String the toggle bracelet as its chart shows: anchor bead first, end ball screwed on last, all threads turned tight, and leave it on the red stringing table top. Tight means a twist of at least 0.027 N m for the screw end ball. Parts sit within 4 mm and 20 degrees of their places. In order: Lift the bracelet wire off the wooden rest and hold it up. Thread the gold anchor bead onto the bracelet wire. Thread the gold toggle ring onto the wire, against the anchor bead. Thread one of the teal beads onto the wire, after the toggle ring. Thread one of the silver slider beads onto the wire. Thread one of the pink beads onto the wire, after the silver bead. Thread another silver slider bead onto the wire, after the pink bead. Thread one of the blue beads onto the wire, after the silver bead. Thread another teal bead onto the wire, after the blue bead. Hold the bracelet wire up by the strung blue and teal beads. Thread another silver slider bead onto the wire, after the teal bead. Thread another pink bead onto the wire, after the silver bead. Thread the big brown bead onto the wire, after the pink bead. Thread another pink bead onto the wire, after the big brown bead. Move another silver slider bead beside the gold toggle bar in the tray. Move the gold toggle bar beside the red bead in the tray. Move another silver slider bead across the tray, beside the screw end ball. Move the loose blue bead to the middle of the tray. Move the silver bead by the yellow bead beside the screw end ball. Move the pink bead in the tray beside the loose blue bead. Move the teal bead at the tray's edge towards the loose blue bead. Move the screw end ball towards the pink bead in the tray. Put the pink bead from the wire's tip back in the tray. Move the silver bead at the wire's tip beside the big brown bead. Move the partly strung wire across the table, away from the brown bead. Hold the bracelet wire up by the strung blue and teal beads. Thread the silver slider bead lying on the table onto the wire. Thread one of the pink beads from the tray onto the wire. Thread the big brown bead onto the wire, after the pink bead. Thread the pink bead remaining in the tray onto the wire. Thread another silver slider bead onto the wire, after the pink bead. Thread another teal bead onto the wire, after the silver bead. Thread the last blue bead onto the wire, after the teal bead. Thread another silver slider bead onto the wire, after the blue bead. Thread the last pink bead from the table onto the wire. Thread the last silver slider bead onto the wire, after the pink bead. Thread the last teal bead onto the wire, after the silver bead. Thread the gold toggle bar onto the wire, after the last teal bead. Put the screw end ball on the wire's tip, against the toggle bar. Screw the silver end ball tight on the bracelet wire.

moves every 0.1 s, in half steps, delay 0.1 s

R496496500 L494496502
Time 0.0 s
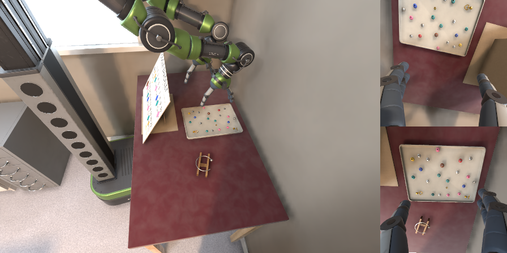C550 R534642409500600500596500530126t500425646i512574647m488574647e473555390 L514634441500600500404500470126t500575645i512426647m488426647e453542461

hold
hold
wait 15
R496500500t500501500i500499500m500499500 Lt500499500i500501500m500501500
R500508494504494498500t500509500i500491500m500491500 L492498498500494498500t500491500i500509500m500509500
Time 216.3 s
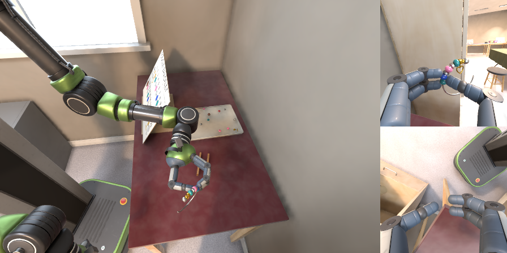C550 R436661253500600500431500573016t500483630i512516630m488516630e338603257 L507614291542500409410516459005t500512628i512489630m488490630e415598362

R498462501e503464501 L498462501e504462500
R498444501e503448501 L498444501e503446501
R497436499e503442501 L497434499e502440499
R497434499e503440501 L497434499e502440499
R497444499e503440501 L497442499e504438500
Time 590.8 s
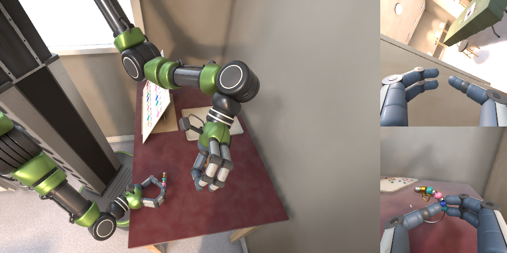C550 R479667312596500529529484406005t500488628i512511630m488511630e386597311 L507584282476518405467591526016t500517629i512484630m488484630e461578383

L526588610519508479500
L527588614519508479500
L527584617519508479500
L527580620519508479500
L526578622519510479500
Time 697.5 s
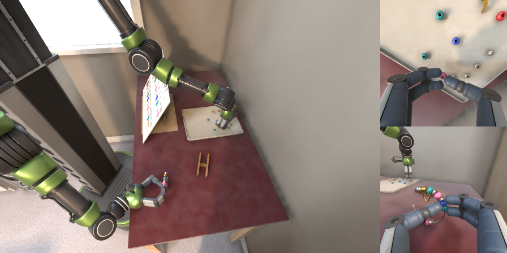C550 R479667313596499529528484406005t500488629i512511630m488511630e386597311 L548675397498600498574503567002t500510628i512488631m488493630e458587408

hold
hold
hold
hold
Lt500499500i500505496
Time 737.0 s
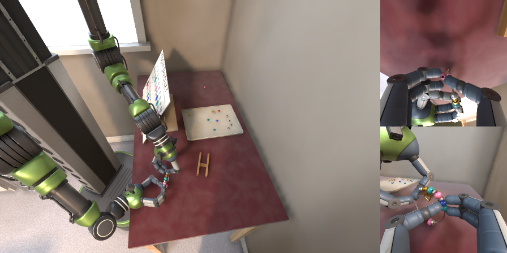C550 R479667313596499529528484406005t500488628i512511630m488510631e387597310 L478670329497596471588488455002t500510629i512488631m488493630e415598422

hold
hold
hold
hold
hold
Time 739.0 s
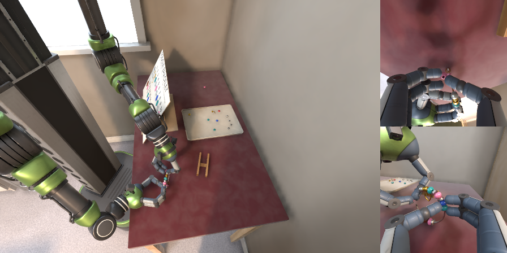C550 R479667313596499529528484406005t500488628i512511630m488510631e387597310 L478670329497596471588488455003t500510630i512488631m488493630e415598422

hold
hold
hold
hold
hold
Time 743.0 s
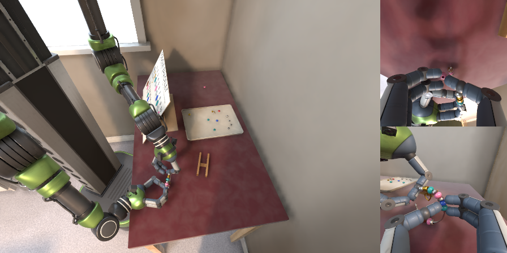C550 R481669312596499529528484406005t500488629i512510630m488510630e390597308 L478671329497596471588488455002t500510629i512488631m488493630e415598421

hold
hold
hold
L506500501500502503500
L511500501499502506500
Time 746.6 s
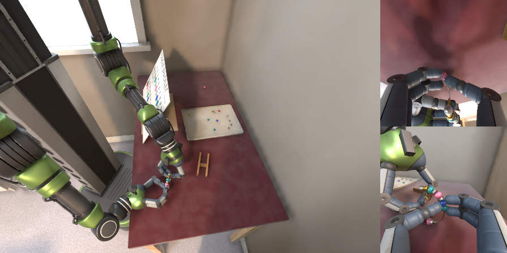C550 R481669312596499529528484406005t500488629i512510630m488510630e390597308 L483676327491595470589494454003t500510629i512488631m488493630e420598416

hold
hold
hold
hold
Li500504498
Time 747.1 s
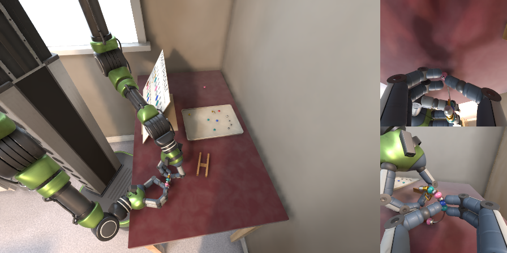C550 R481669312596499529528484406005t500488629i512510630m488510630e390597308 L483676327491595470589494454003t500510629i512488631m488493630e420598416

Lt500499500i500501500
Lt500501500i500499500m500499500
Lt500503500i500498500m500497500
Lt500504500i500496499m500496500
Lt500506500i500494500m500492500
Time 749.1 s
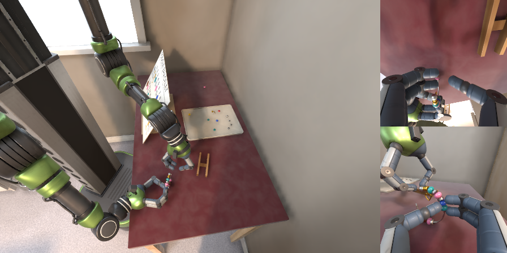C550 R481669312596499529528484406005t500488629i512510630m488510630e390597308 L492667334493597478594499467016t500517629i512484631m488484631e421598415

L613448574520470502500
L612456579518472503500
L613464584517472502500
L611474588517474502500
L608484593516474500500
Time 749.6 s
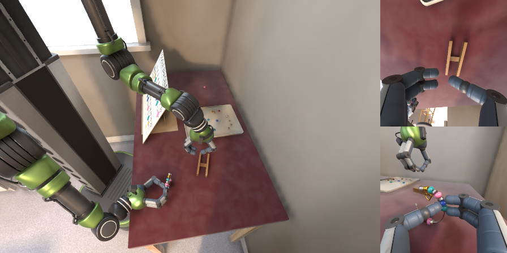C550 R481669312596499529529484406005t500488629i512510630m488510630e390597308 L513658348494599488599505486016t500517630i512484631m488484631e429596410

L606494597514474499500
L600508602514474499500
L595518606512474498500
L589530608512476498500
L585538609510476497500
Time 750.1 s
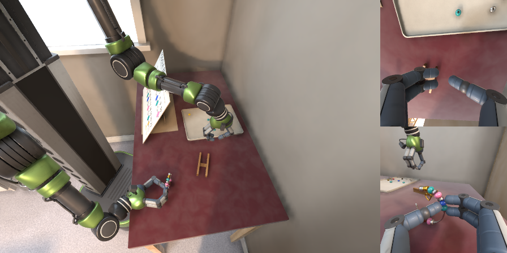C550 R481669312596499529529484406005t500488629i512510630m488510630e390597308 L531658365495600495600506502016t500517630i512484631m488484631e440594407

L580546610509476495500
L578554610507476497500
L575560609506476495500
L570560603503478495500
L555556584501478492500
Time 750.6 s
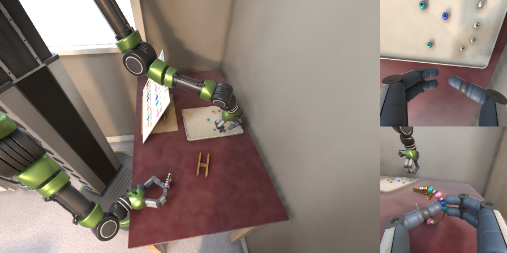C550 R481669312596499529529484406005t500488629i512510630m488510630e390597308 L549669387496600500598504520016t500517630i512484631m488484631e452590408

L539546561501482492500
L520530535
hold
L502504506500496497500
hold
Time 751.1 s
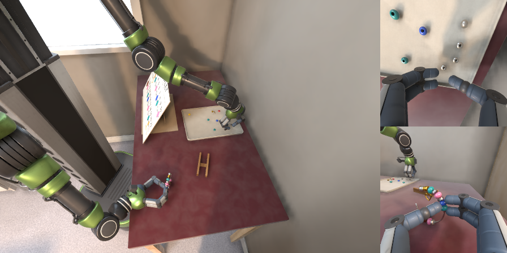C550 R481669312596499529529484406005t500488629i512510630m488510630e390597308 L555676397500600500596500529016t500517630i512484631m488484631e461586410

hold
hold
hold
hold
hold
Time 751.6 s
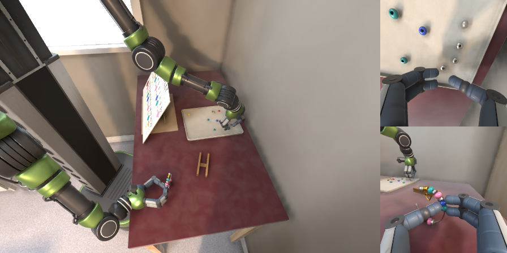C550 R481669312596499529529484406005t500488629i512510630m488510630e390597308 L556676397500600500596500530016t500517630i512484631m488484631e461586410

hold
hold
hold
hold
hold
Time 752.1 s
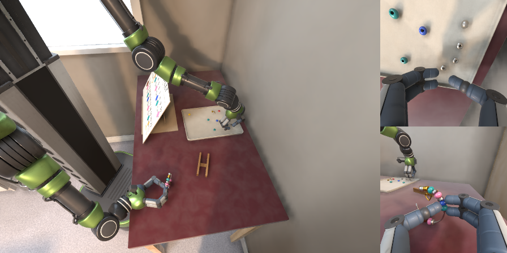C550 R481669312596499529529484406005t500488629i512510630m488510630e390597308 L555676397500600500596500530016t500517630i512484631m488484631e461586410

hold
hold
hold
L495508504498500504500
L495518507498500507500
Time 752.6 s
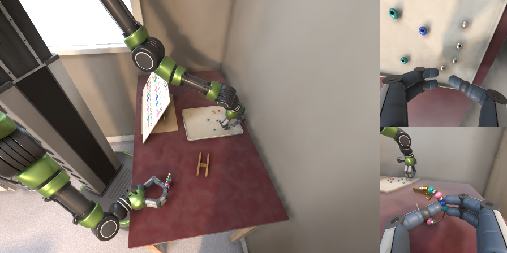C550 R481669312596499529529484406005t500488629i512510630m488510630e390597308 L555676397500600500596500530016t500517630i512484631m488484631e461586410

L495526507
L497526505
L497518503
hold
hold
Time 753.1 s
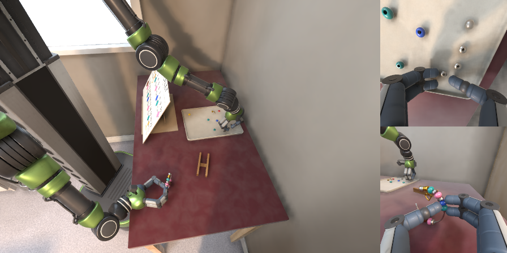C550 R481669312596499529529484406005t500488629i512510630m488510630e390597308 L555681398497600499595503530016t500517630i512484631m488484631e465584409

hold
hold
hold
hold
hold
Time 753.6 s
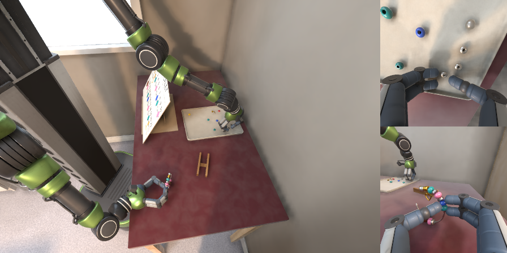C550 R481669312596499529528484406005t500488629i512510630m488510630e390597308 L555681398497600499595503530016t500517630i512484631m488484631e465584409

hold
hold
hold
hold
L500502500
L500506500t500496500i500505500m500505500
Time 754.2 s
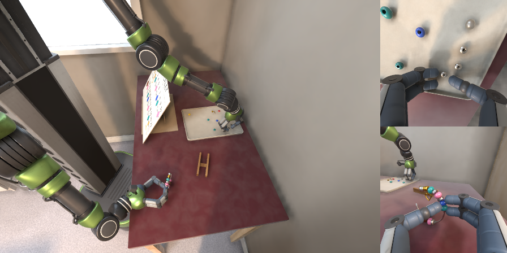C550 R481669312596499529528484406005t500488629i512510630m488510630e390597308 L555681398497600499595503530016t500517630i512484631m488484631e465584409

L502506499t500495500m500506500
Lt500495500i500506500
Lt500495500i500506499m500506499
Lt500495500i500506499m500506499
L496500501t500495500i500505499m500506499
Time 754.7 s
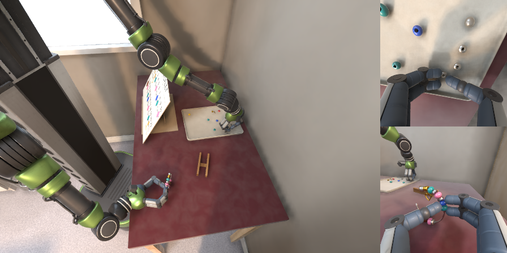C550 R481669312596499529529484406005t500488629i512510630m488510630e390597308 L555682398497600499595503530005t500511629i512490631m488490631e467582409

Lt500500499i500501499m500500499
Lt500499498i500503498m500500499
Lt500498498i500504497
Li500504498m500501500
L496502501
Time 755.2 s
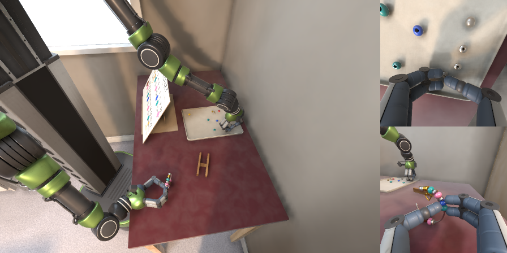C550 R481669312596499529528484406005t500488629i512510630m488510630e390597308 L555682398497600499595503530001t500510628i512490631m488493630e467582409

hold
hold
L497498500
L497490500
L498482501
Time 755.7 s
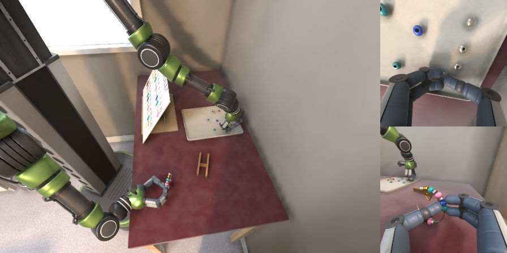C550 R481669312596499529528484406005t500488629i512510630m488510630e390597308 L555682398497600499595503530000t500509628i512491631m488494630e467582409

L498472501
L498462501
L498458501
L497468500
L497480500
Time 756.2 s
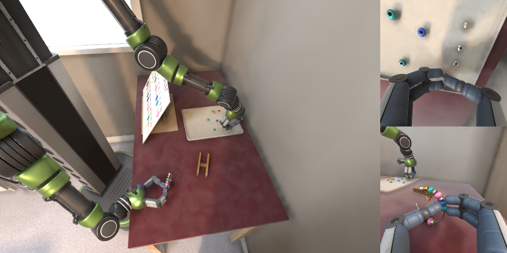C550 R481669312596499529529484406005t500488629i512510630m488510630e390597308 L555677398497600499596503530000t500509628i512490631m488494630e463585410

hold
hold
hold
Rt500504498m500497499
hold
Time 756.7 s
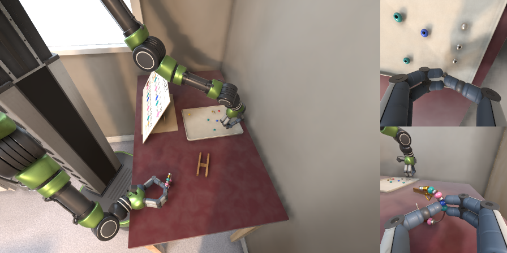C550 R481669312596499529529484406005t500488629i512510630m488510630e390597308 L555675398497600499596503530000t500509628i512490631m488494630e462586410

hold
hold
hold
hold
hold
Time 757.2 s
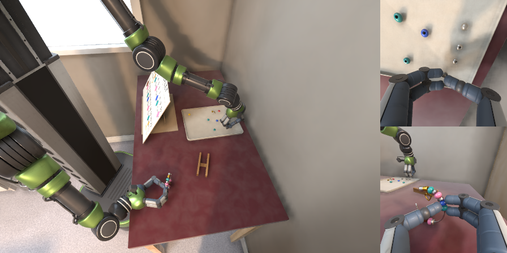C550 R481669312596499529528484406005t500488629i512510630m488510631e390597308 L555675398497600499595503530000t500509628i512490631m488494630e462586410

Lt500498500i500505497
hold
hold
hold
hold
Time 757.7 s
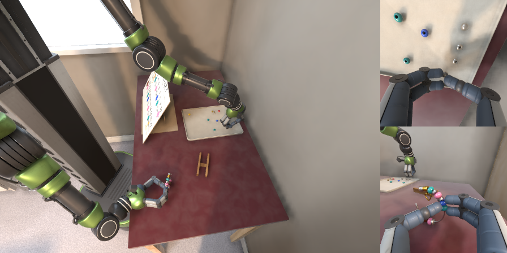C550 R481669312596499529529484406005t500488629i512510630m488510631e390597308 L555675398497600499595503530000t500509629i512491631m488494630e462586410

hold
hold
hold
hold
hold
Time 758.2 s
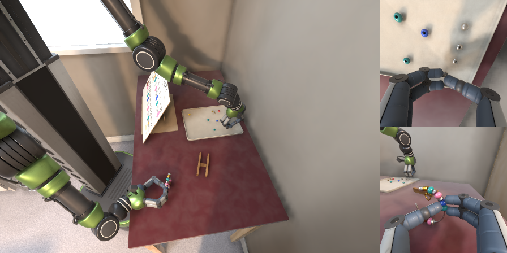C550 R481669312596499529529484406005t500488629i512510630m488510631e390597308 L555675398497600499595503530000t500509629i512491631m488494630e462586410

hold
hold
hold
hold
hold
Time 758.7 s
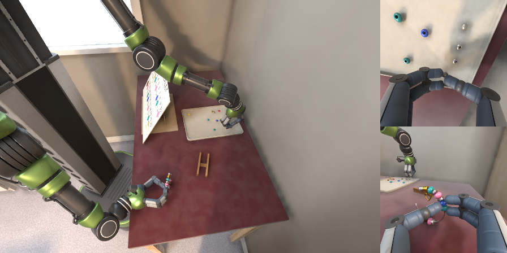C550 R481669312596499529529484406005t500488629i512510630m488510631e390597308 L555675398497600499595503530000t500509629i512491631m488494630e462586410

hold
hold
hold
hold
hold
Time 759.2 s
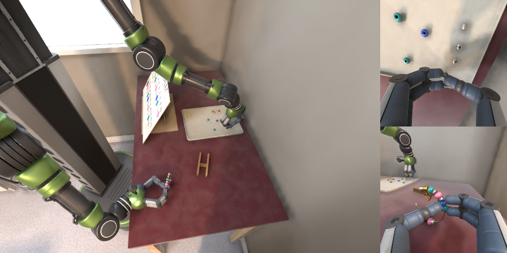C550 R481669312596499529529484406005t500488629i512510630m488510631e390597308 L555675398497600499595503530000t500509629i512491631m488494630e462586410

hold
hold
hold
hold
hold
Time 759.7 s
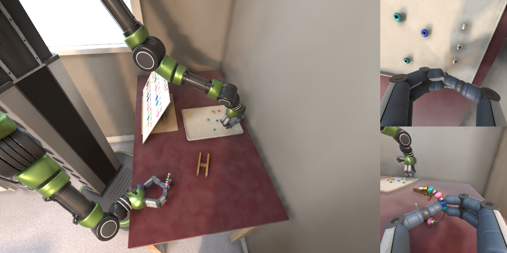C550 R481669312596499529529484406005t500488629i512510630m488510631e390597308 L555675398497600499595503530000t500509629i512491631m488494630e462586410

hold
hold
hold
hold
hold
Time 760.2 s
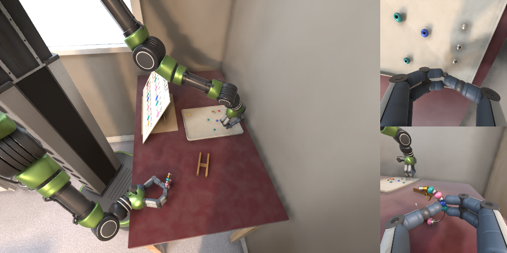C550 R481669312596499529529484406005t500488629i512510630m488510631e390597308 L555675398497600499595503530000t500509629i512491631m488494630e462586410

hold
hold
hold
hold
hold
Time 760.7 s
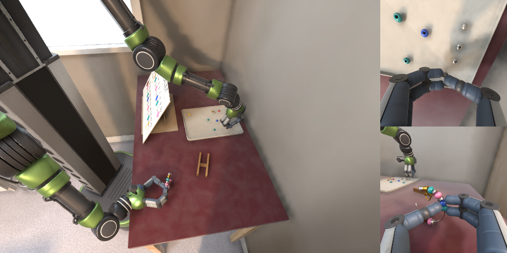C550 R481669312596499529529484406005t500488629i512510630m488510631e390597308 L555675398497600499595503530000t500509629i512491631m488494630e462586410

hold
hold
hold
hold
hold
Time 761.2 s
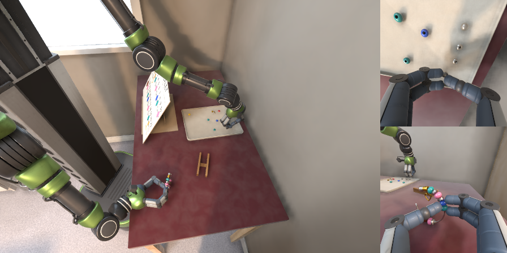C550 R481669312596499529529484406005t500488629i512510630m488510631e390597308 L555675398497600499595503530000t500509629i512491631m488494630e462586410

hold
hold
hold
hold
hold
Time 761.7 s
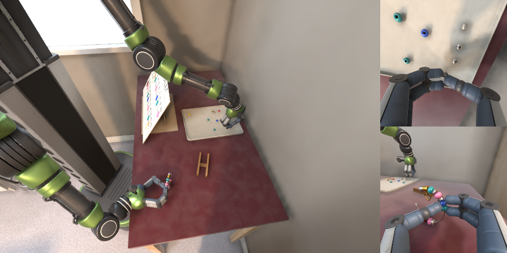C550 R481669312596499529529484406005t500488628i512510630m488510631e390597308 L555675398497600499595503530000t500509629i512491631m488494630e462586410

hold
hold
hold
L488486489499506506500
L476472476498512510500
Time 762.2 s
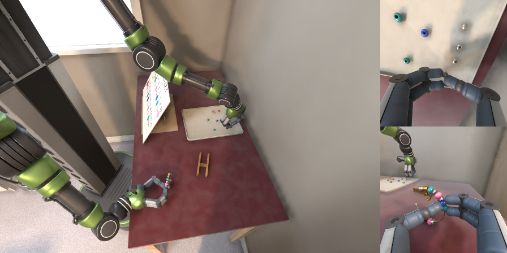C550 R481669312596499529529484406005t500488628i512510630m488510631e390597308 L555675398497600499596503530000t500509629i512491631m488494630e462586410

L454458452496518511500
L434450430494520512500
L420448413493520511500
L412448404492518509500
L410452403491518508500
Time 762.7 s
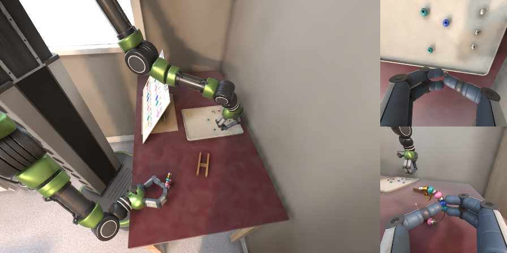C550 R481669312596499529528484406005t500488628i512510630m488510631e390597308 L545667387490599497598510519000t500509629i512491631m488494630e454589409

L407454403489518506500
L405460404489518506500
L402462404488518504500
L401468402488518502500
L400474404486518501500
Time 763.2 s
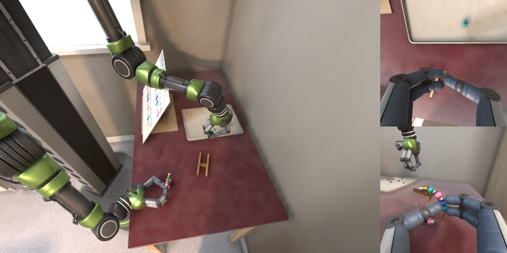C550 R481669312596499529528484406005t500488628i512510630m488510631e390597308 L528659368487599493599514506000t500509630i512491631m488494630e441594408

L395482405486520501500
L394488406484520500500
L393496409484522500500
L390504411483522498500
L390516414480524498500
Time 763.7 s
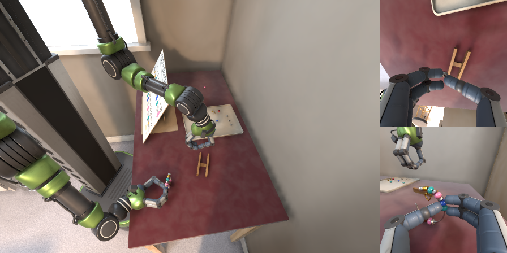C550 R481669312596499529528484406005t500488628i512510630m488510631e390597308 L510657351486598486599513494000t500510630i512491631m488494630e430596410

L388524418478526495500
L392536425475530492500
L398542433474532490500
L419542450473532488500
L441536465474530490500
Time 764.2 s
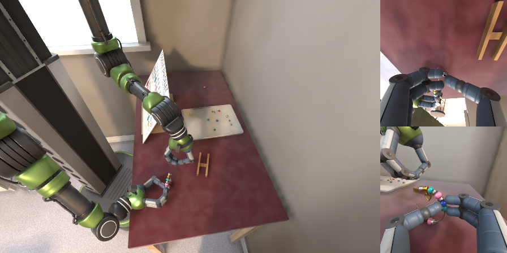C550 R481669312596499529528484406005t500488628i512510630m488510631e390597308 L488662334487596475596506473000t500510630i512491631m488494630e421598415

L467532478481522492500
L482530487
L491526489t500497498i500504498m500501500
L495522494
L496514495497500500500
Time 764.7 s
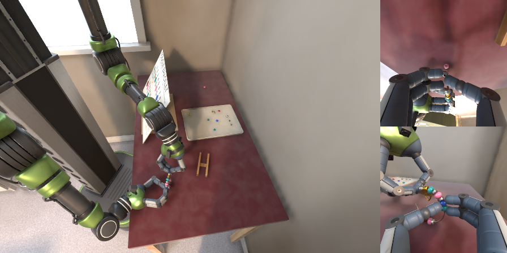C550 R481669312596499529528484406005t500488628i512510630m488510631e390597308 L482669330487594467592499461000t500509629i512491631m488495630e418598418

hold
hold
hold
hold
hold
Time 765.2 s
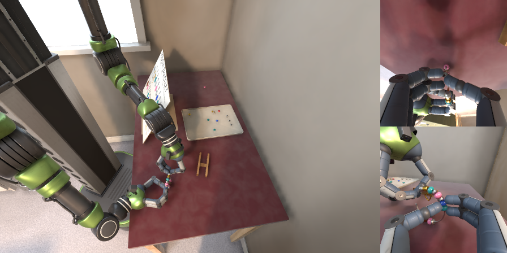C550 R481669312596499529528484406005t500488628i512510630m488510631e390597308 L482670329487593466592499461000t500509629i512491631m488495630e418598418

hold
L502506499497502505500
L503512497493502511500
L503514497493502511500
Rt500503499i500494495m500496498 L500512497
L499510498
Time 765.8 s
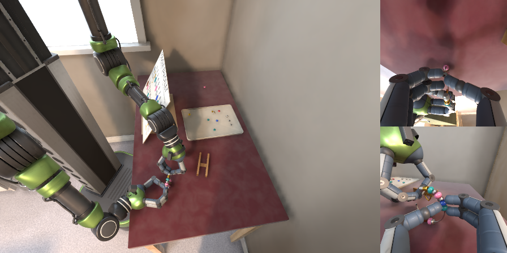C550 R481669312596499529528484406005t500488628i512510630m488510631e390597308 L482671329483592464592501460000t500509629i512491631m488495630e419598417

L499508498
L497508500
hold
hold
L500500500
